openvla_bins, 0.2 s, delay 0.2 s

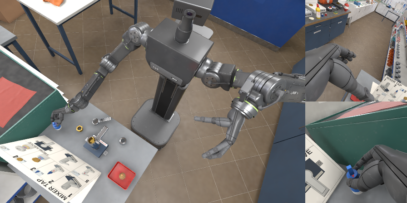R -569 129 963, -36 93 11, -92 -37 10, 10, tips 12 22 104, 13 54 105, 6 37 54, -8 35 48, -18 34 43. L 132 95 445, -90 24 37, -15 -95 26, 81, tips 13 10 103, 18 -89 104, 3 -89 105, -11 -90 102, -24 -88 86. Base. Camera 1049, 11 -47 -88

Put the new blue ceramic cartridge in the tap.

157 131 109 130 120 115 0 128 128 128 128 128 128 128 129 127 127 129 127 128 129 128 128 128 128 128 128 128 255 128 128 128 128 128 128 128 128 128 128 128 128 128 128 128 128 128 128
